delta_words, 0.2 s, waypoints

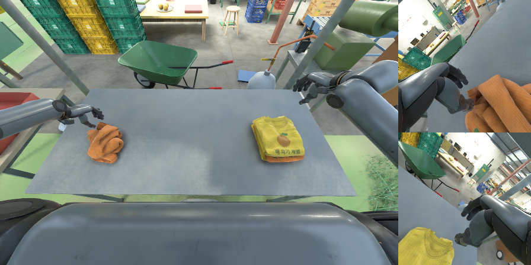R 416 382 420, 1 98 18, 0 -18 98, 45, tips 16 16 124, 26 77 124, 6 78 124, -15 78 121. L -537 558 415, 0 100 0, -24 0 -97, 39, tips 17 -21 123, 26 -75 125, 6 -77 125, -15 -78 121. Base. Head 0 58. Camera 650, 0 85 53, 100 0 0

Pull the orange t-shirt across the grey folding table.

R right 0 open 1t500500500i500501500r500500500 L right 1 down 16 tipaway 0 open 6t499505501i500498500m500500500r500500500 B500500500 E499500
